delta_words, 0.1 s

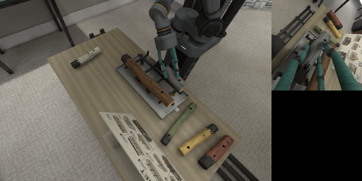R 213 553 433, 33 77 -54, 41 -64 -65, 58. Base. Camera 714, 3 86 51, 100 -4 0

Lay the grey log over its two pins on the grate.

R right 21 down 10 near 6 ccw 6 close 39 B500500500
